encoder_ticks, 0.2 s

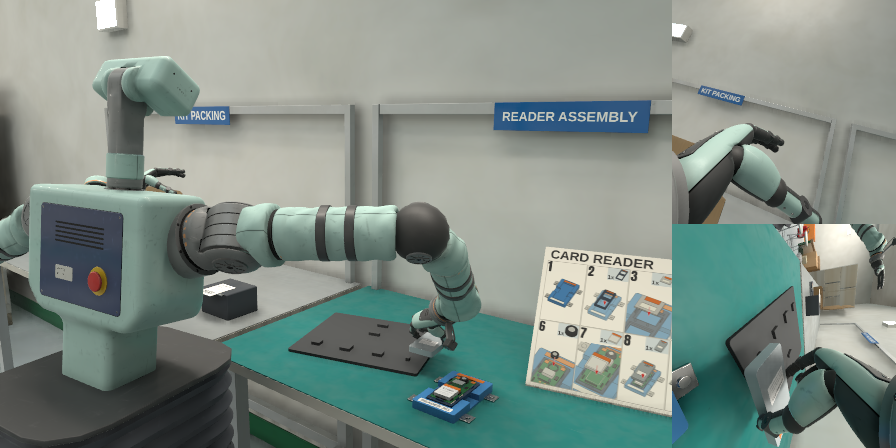R joints 62 92 -90 92 -13 34 18, 500 -411 62, 61 -1 -79, 5 100 2, 34, tips 13 8 105, 13 72 106, 5 38 53. L joints -9 67 30 137 51 -29 104, 441 309 375, 61 -76 -23, -76 -49 -44, 81, tips 13 10 103, 18 -89 104, 3 -89 105. Torso joints 238. Base. Camera -609 -870 566, 83 53 -20, 54 -84 -1
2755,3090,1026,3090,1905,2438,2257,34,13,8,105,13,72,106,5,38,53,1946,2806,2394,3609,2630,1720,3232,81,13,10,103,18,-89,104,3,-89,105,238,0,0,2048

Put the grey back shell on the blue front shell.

2650,3173,1069,3128,1991,2475,2131,19,14,17,104,14,63,105,5,38,53,1947,2806,2393,3609,2630,1719,3233,81,13,10,103,18,-89,104,3,-89,105,238,0,0,2048
